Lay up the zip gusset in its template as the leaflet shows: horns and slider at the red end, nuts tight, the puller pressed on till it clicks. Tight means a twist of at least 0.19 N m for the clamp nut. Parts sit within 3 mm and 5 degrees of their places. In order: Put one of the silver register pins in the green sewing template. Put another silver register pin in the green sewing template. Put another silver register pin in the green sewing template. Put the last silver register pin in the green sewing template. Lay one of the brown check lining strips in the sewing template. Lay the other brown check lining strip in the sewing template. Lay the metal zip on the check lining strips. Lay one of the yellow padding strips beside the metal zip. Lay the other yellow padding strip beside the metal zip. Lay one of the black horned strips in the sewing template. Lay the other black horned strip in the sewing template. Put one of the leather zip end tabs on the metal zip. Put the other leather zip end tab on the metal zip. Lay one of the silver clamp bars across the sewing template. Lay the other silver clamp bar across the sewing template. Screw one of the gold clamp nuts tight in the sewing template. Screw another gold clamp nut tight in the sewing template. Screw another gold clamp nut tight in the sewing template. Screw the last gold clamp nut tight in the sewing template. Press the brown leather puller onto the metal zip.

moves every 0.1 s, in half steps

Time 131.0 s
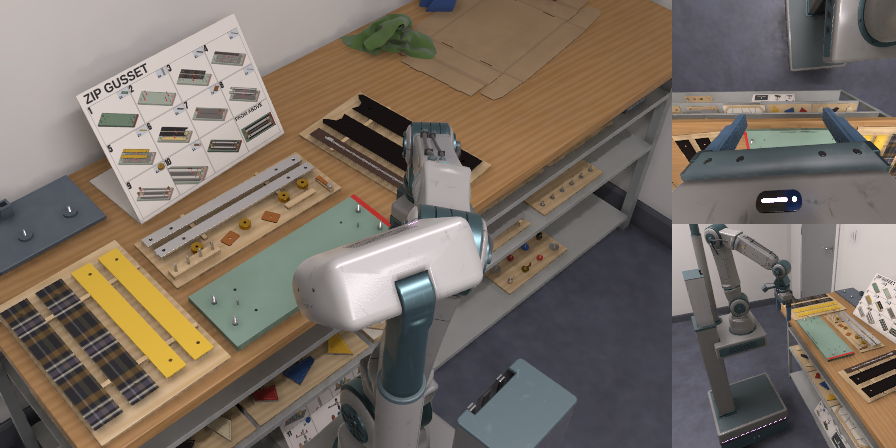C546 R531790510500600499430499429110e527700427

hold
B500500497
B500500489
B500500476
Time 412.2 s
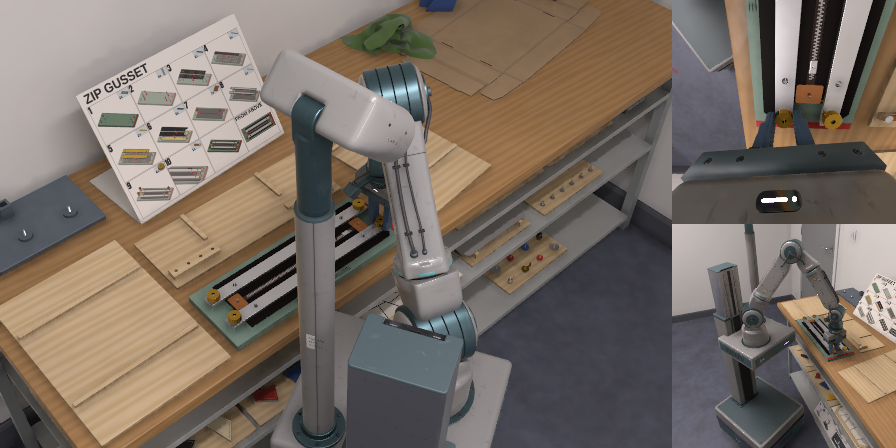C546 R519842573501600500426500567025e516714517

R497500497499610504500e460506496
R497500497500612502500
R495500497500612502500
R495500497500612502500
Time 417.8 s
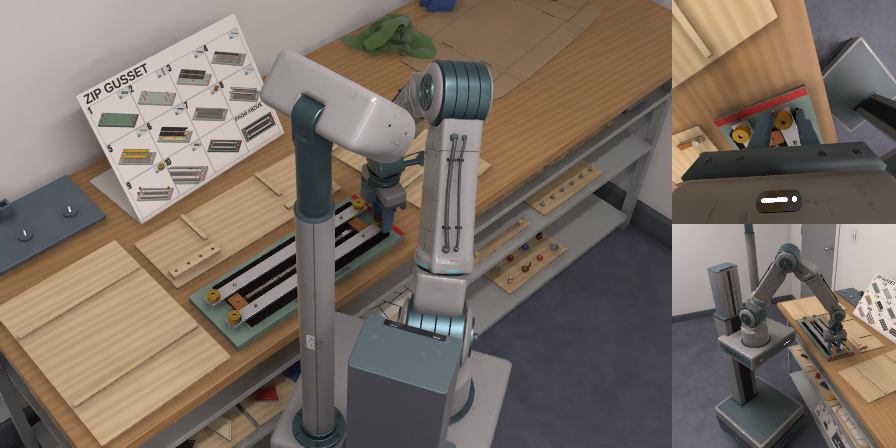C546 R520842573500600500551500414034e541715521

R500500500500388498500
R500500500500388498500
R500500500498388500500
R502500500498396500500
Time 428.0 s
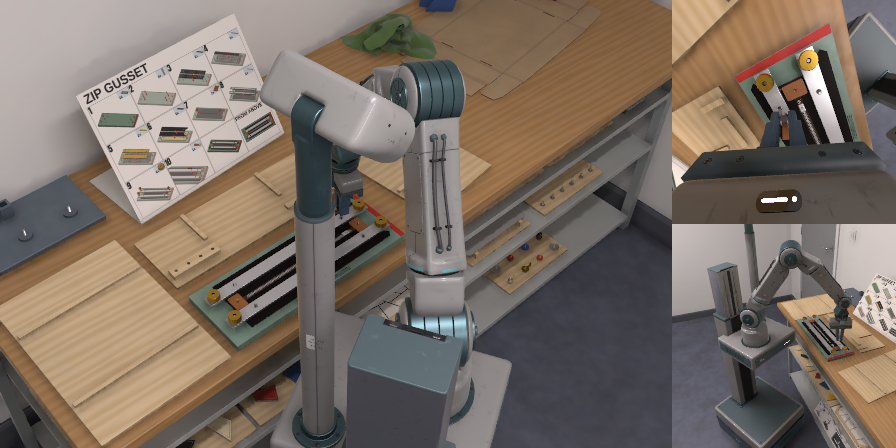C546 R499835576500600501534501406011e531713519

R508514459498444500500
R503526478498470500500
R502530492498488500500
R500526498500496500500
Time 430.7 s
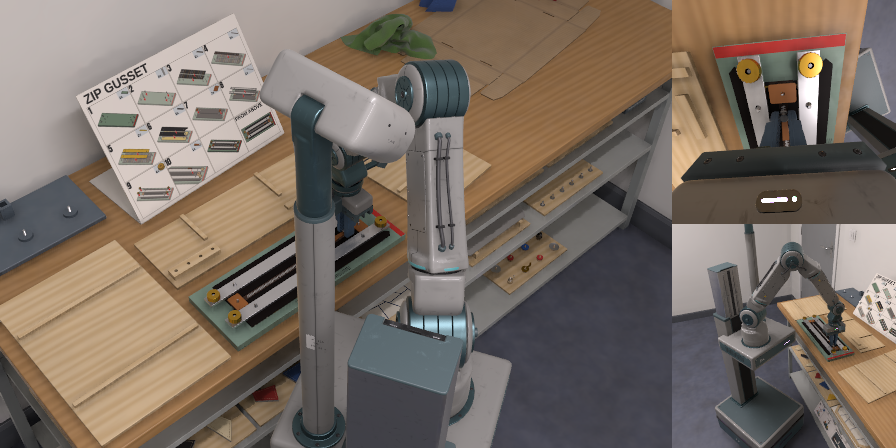C546 R501843569500600500566500424011e532715522

R500500500500500500506
hold
hold
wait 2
R500486500
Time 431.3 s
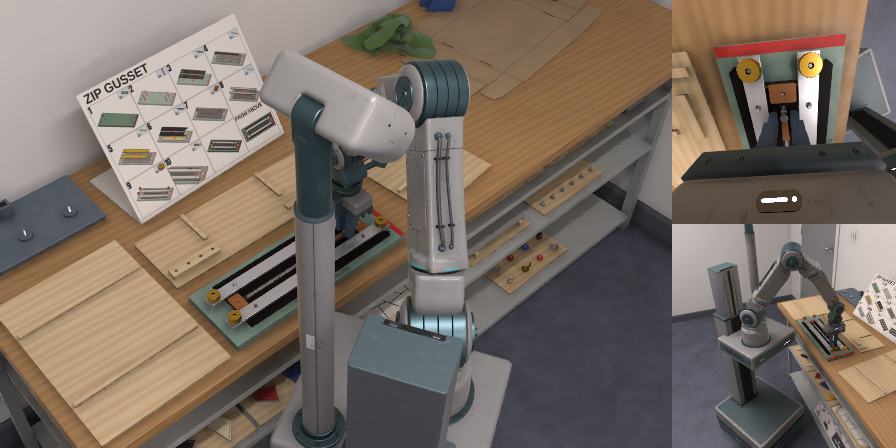C546 R501843569500600500566500424017e532715522

R500468498
R500442498
R502422499500500500523
R500414500
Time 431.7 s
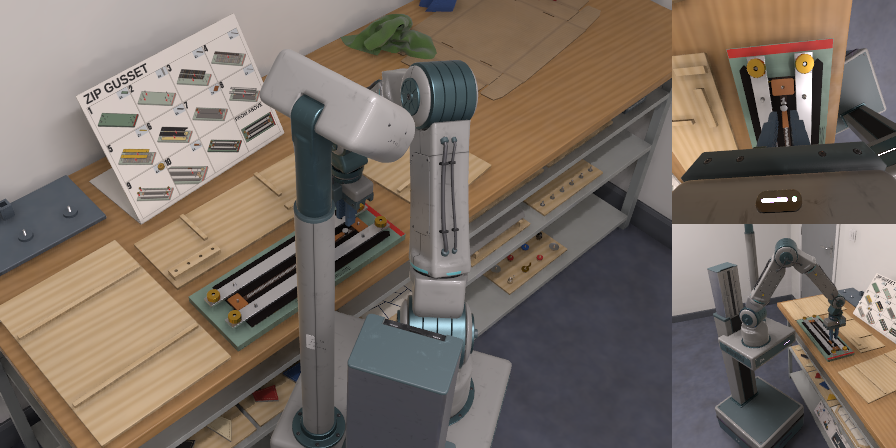C546 R501834568500600500566500424017e534710515

R500416500
R500434498
R500456498
R500478500
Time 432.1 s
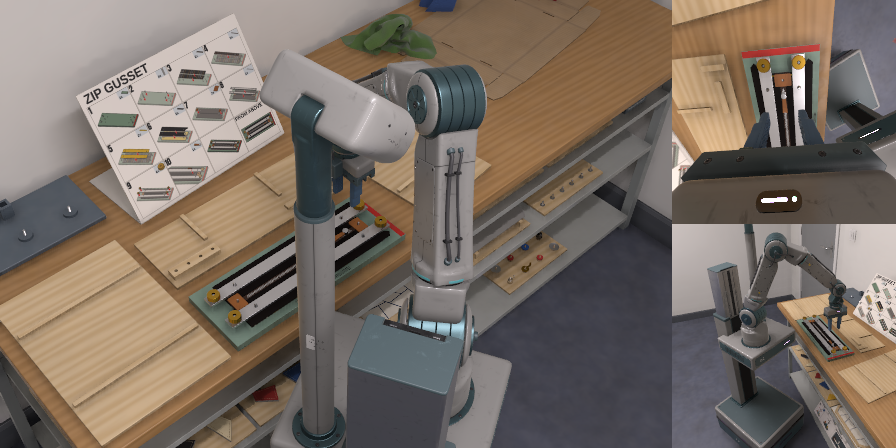C546 R501817568500600500566500425040e535706505

hold
hold
hold
hold
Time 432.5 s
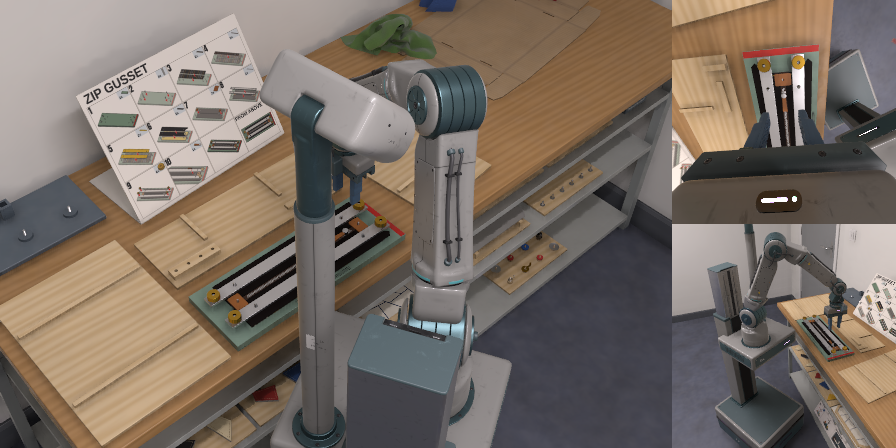C546 R501816568500600500566500425040e535706505

hold
hold
hold
hold
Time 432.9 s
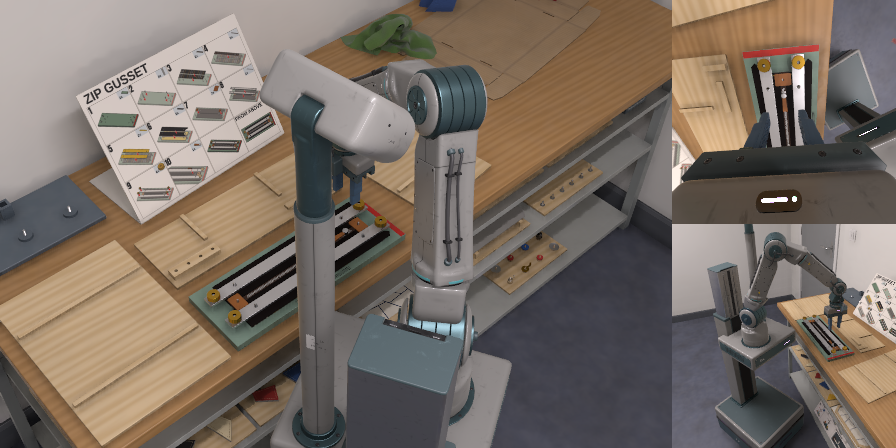C546 R501816568500600500566500425040e535706505

done
